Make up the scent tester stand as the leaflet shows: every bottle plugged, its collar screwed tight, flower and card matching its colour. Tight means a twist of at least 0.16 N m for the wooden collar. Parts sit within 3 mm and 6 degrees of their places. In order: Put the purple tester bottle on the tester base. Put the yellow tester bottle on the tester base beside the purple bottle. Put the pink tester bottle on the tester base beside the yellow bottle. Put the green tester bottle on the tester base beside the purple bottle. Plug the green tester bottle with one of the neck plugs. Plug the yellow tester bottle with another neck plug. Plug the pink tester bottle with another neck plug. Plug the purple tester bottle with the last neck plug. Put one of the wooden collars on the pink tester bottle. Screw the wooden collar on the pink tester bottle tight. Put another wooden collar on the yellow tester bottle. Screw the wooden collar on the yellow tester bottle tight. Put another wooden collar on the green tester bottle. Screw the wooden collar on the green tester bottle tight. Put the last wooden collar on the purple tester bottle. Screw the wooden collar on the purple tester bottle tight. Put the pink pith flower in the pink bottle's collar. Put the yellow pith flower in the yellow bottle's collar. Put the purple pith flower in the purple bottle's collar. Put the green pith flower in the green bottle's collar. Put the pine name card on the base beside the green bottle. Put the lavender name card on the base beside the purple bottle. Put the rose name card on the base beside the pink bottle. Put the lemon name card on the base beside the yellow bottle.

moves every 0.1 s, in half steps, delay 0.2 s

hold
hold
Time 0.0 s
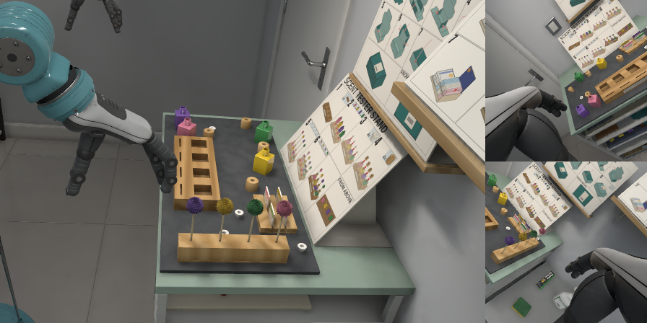C531 R475593384500600500595500532096t515488623i523605624m506606625e392581368 L421597557500600500405500468096t515512623i523394624m506394625e345578591

Li501500500
Li502500500m501500500
Li502500500m502500500
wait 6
Ri501500500
Ri502500500m501500500
Rm502500500
Rm502500500
hold
Ri501500500
hold
hold
B504502497
B514506490
B527512482
B539517474
B547521468
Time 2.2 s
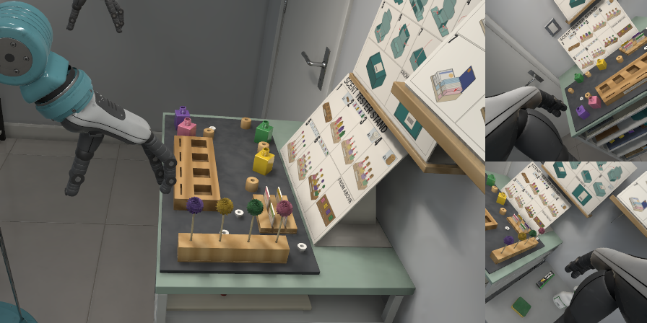C531 R475593383500600500595500531096t515488623i524605624m506606625e392581369 L423596557500600500405501469096t515512623i523394624m506394625e349578593

B552522464
B553522464
B549521466
B542518471
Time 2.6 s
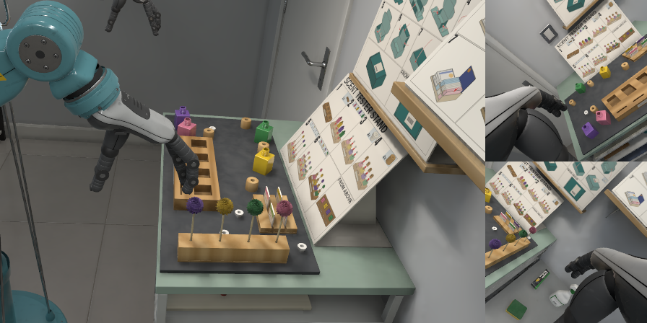C531 R483593386500600500598500522096t515488623i524605624m506606625e398581379 L448597564500600500402500478096t515512623i523394624m506394625e377578606

B532514478
B519509486
hold
hold
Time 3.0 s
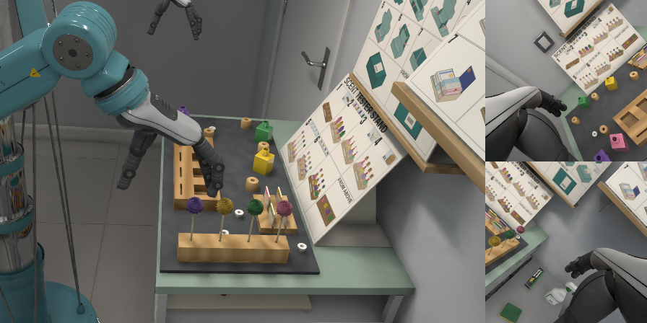C531 R491593388500600500599500513096t515488623i524605624m506606625e405581388 L472597567500600500401500487096t515512623i523394624m506394625e404578616

hold
hold
hold
hold
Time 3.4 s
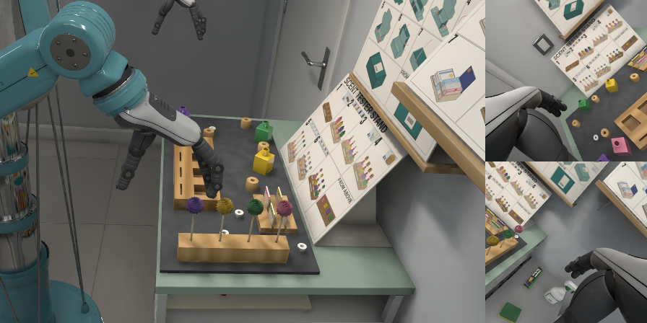C531 R489593387500600500599500512096t515488623i524605624m506606625e406581388 L473597567500600500401500488096t515512623i523394624m506394625e407578616

hold
hold
hold
hold
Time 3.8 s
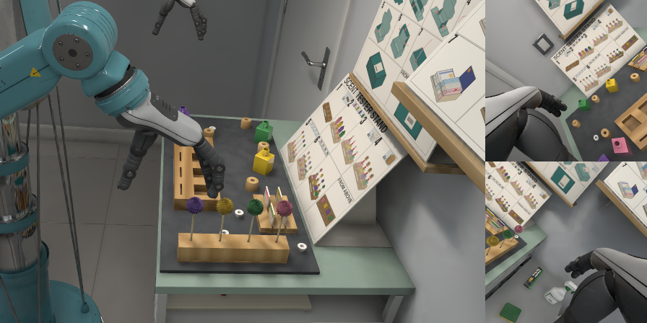C531 R490593387500600500599500512096t515488623i524605624m506606625e406581388 L474597567500600500401500488096t515512623i523394624m506394625e407578617

Re503504497 Le504506500
L500498500
R500498500e507508495 Le509510501
Re509510494 L500498500e511514500
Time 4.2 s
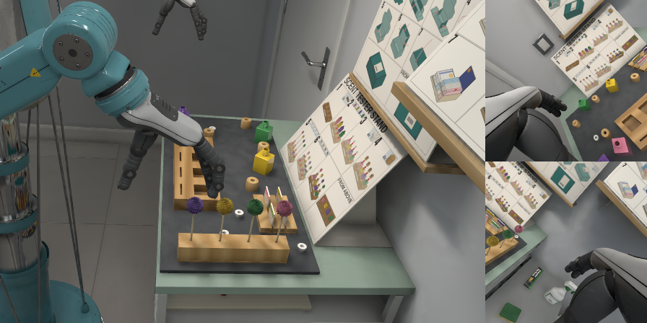C531 R490593387500600500599500512096t515488623i524605624m506606625e406581388 L474597567500600500401500488096t515512623i523394624m506394625e407578617

Re509514494 Le513518499
Re508512493 Le514516499
Re510514492 Le517518500
R500498500e512514491 Le519520499
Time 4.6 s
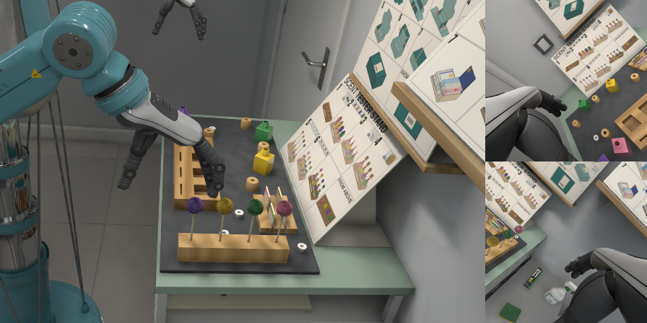C531 R490593387500600500599500512096t515488623i524605624m506606625e407584387 L474597567500600500401500488096t515512623i523394624m506394625e409581617

Re512516491 L500498500e521522498
Re513516490 Le523522497
Re515518490 Le525524497
Re515518488 Le529524497
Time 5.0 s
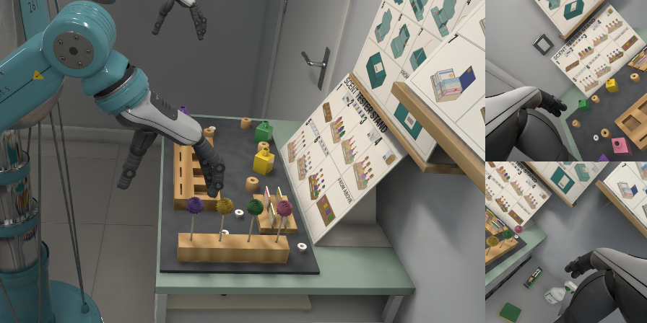C531 R490593387500600500599500512096t515488623i524605624m506606625e410587385 L474597567500600500401500488096t515512623i523394624m506394625e413585616

Re515518488 Le531524496
Re517518489 Le530524495
Re515516490 Le530518499
Re515514488 Le527504509
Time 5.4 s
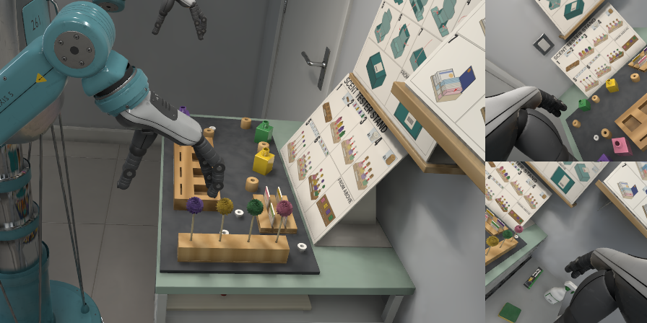C531 R490593387500600500599500512096t515488623i524605624m506606625e413591383 L474597567500600500401500488096t515512623i523394624m506394625e419590616

Re515514490 Le524490518
Re515514490 Le521484522
Re515514490 Le519484520
Re513512490 Le518486519
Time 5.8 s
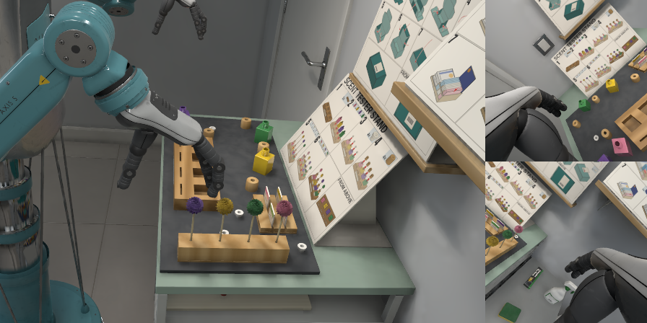C531 R490592387500600500599500512096t515488623i524605624m506606625e416594380 L474597567500600500401500488096t515512623i523394624m506394625e424592617

Re513510489 Le517490515
Re513510489 Le515492511
Re511510489 Le514494509
Re511508489 Le514494507
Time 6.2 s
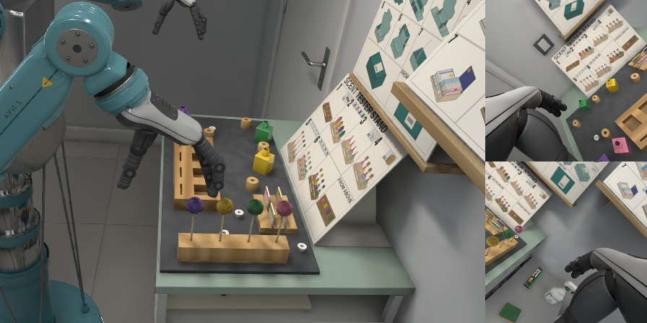C531 R490592387500600500599500512096t515488623i524605624m506606625e419597378 L474597567500600500401500488096t515512623i523394624m506394625e428589621

Re509508490 Le514496507
Re507506491 Le513496506
Re505504491 Le510496504
Re503504492 Le509498505
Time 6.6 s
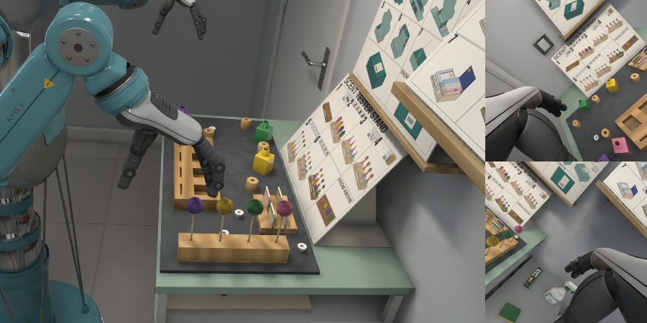C531 R490592387500600500599500512096t515488623i524605624m506606625e421598376 L474597567500600500401500488096t515512623i523394624m506394625e431588623

Re501502491 Le508500503
Re499500492 Le508500503
R499502498e497498493 Le509500501
Re494498491 Le509502501
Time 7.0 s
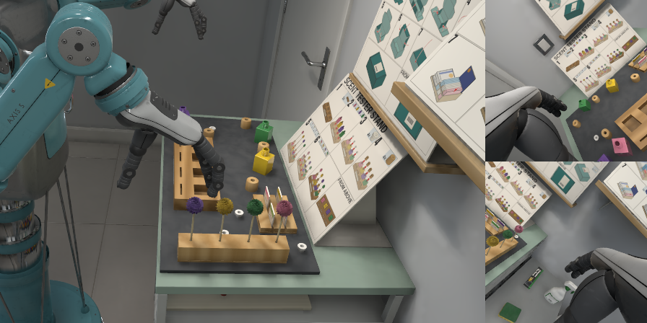C531 R490592387500600500599500512096t515488623i524605624m506606625e422599374 L473597567500600500401500488096t515512623i523394624m506394625e433587624

Re491494493 L500502500e509504501
Le506504500
Re490492497 Le506502498
R500500500
